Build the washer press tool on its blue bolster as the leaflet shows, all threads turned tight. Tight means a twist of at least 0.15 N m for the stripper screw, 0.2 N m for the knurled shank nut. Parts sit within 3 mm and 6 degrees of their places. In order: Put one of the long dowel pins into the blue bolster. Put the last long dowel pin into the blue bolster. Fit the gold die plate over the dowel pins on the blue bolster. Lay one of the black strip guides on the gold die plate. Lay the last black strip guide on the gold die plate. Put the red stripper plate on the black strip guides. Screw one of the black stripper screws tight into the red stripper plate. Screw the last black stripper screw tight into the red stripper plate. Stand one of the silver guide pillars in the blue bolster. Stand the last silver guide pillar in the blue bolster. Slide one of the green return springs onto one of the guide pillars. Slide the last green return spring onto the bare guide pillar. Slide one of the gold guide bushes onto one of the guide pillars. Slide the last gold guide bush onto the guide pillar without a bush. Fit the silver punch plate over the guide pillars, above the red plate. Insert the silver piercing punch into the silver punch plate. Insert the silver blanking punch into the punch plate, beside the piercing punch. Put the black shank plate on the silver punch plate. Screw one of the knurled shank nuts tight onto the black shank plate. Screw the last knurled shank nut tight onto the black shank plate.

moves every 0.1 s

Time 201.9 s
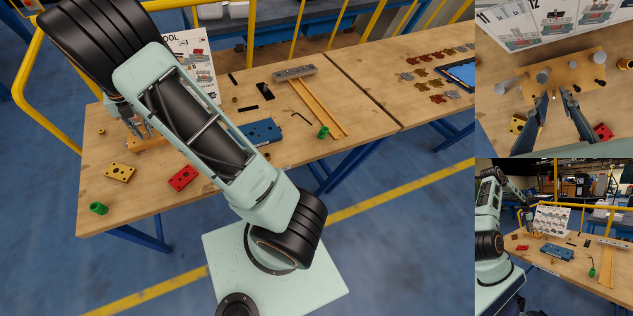C557 R414640366501600500594499535028e464528308

hold
hold
hold
hold
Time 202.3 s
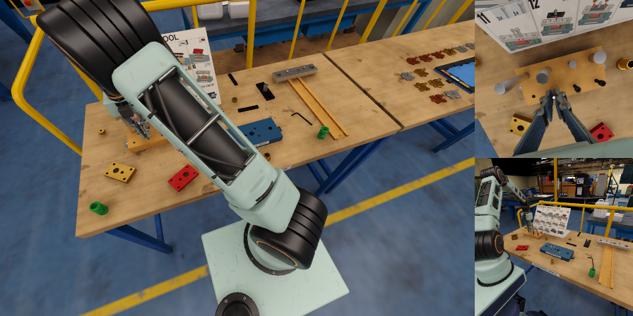C557 R414640366501600500594499535007e464528308

hold
hold
R500494500
R501486500
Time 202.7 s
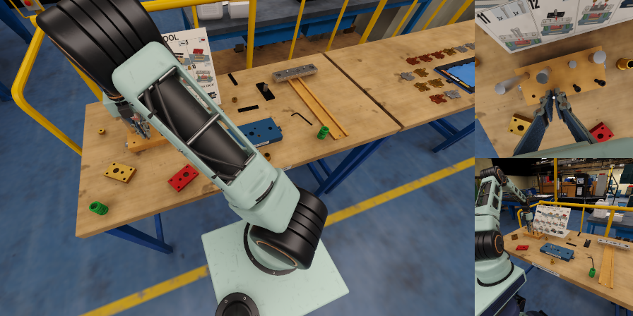C557 R414639366501600500594499535006e464528307

R503473500
R507464500
R521464503
R536472505
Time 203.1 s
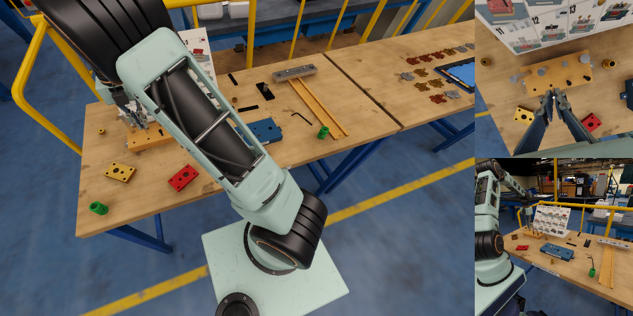C557 R418626367501600501594499535006e470521305

R547482506
R551489507
R550495507
R550498507
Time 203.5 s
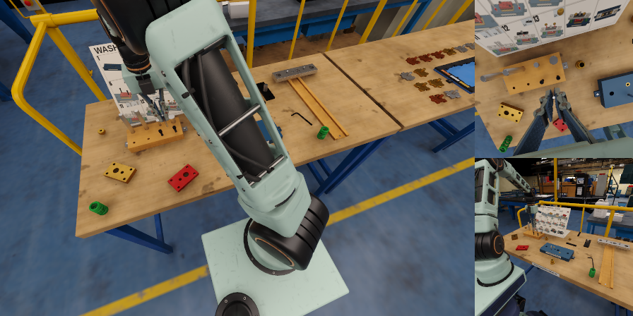C557 R439620369500600500594500535006e482512303

R552500506
R552500507e519489496
R552500507
R551500507
